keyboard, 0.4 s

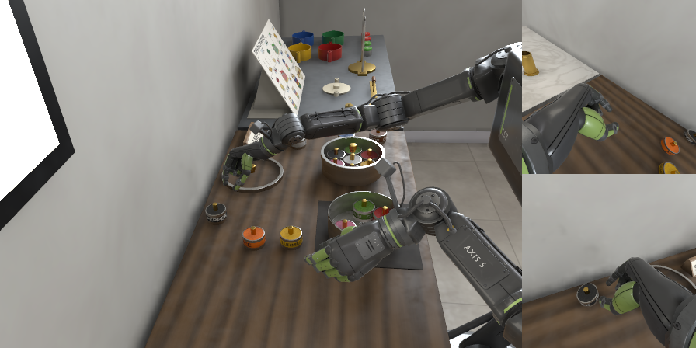R -133 693 1030, -44 80 -41, -69 -1 72, 13, tips 15 27 124, 15 67 125, 6 44 74, -10 40 66, -22 40 60. L 60 592 632, -55 64 54, 71 1 70, 13, tips 15 -27 124, 15 -66 125, 7 -44 74, -10 -40 66, -21 -39 60. Base. Camera 778, -4 54 84, 100 7 0

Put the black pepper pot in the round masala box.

R> a13 f9 s11
